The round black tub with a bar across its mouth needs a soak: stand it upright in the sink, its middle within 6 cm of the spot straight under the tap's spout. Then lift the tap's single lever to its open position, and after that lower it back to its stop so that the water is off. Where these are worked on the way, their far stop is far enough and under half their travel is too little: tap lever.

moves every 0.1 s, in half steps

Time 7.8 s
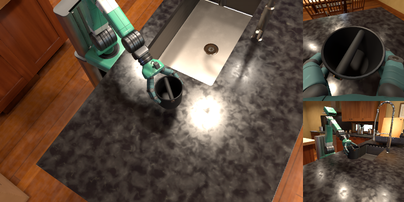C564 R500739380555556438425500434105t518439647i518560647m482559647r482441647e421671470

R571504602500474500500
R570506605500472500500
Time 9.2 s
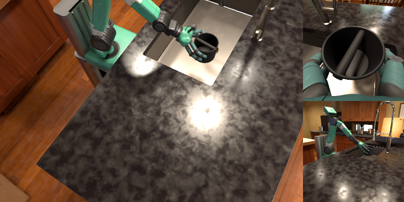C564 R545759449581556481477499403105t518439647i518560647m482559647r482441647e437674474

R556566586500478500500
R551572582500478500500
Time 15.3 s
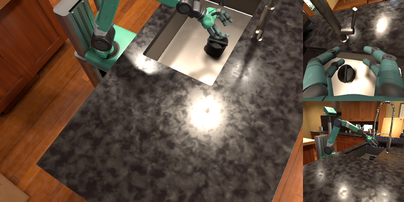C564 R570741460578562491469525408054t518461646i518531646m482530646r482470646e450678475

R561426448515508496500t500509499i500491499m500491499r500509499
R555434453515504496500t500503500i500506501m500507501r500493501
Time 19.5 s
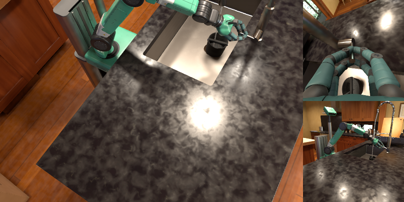C564 R588748456580559495467538414000t520496646i518505645m482505645r482496644e467688471

hold
R496496501500500497500
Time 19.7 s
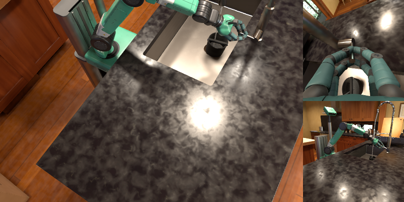C564 R588748456580559495467538414000t520496646i518505645m482505645r482496644e467688471

R492482499501500494500
R498464491500500493500
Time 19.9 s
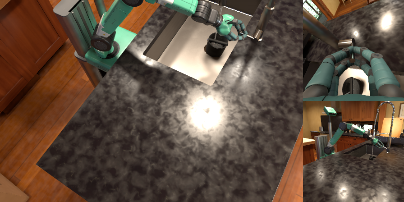C564 R588747456581558495467539414000t519496646i518505645m482505645r482496644e466687471

R511450484498498494500
R527450476498498494500
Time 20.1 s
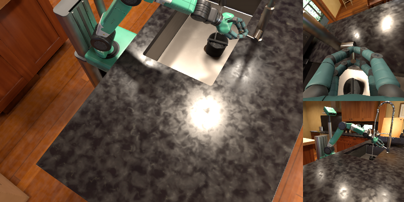C564 R588742455583556495469539413000t519496646i518505645m482505645r482495644e465686471

R535450470500500493500
R540458467500500493500
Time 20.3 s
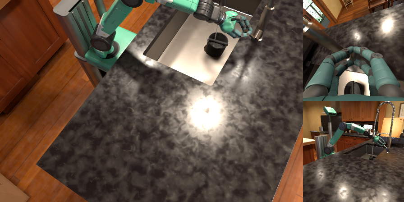C564 R592737452584554495470539413000t519496646i518505645m482505645r482495644e467688470

R541468468501500494500
R539480472499500496500
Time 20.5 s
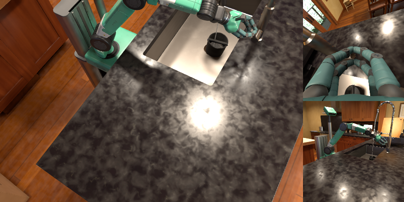C564 R595734450585553495470539413000t519496646i518505645m482505645r482496644e469690468

R533488477t500524484i500469478m500469478r500528481
R523494485t500517489i500477486m500477486r500520488
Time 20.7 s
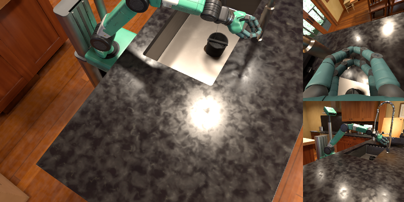C564 R598733447585552495471540413000t519496646i518505645m482505645r482496644e472692467

R520496487t500510494i500486492m500487493r500511494
R521498489t500503497i500496497m500497498r500501499
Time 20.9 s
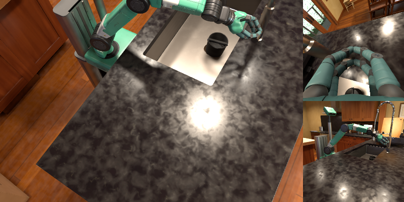C564 R599733447584554496471539413000t519495646i518505645m482505644r482495643e473693466

Rt500500499i500501500m500501500r500496502
Ri500501500m500501500
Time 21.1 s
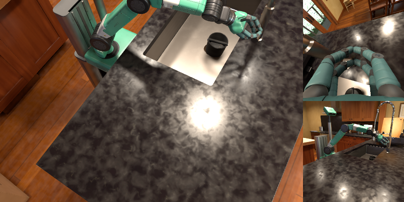C564 R599733447584554496471539413000t519494645i518507645m482508645r482495641e473693466

hold
hold
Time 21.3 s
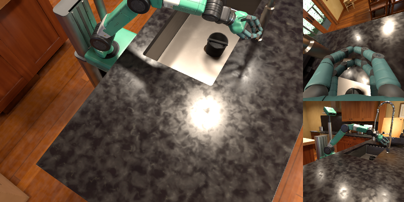C564 R599733447584554496471540413000t519494645i518508645m482509645r482496641e473693466

R499486488t500498500i500502500m500501500r500492505
R477472490t500486502i500514502m500512502r500481506
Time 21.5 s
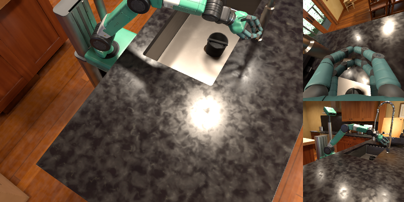C564 R599732447584553496471540413000t519494646i518508645m482509645r482495641e473693466

R451458495499502496500t500473501i500526502m500525502r500470506
R431458505t500471500i500528501m500527501r500472502
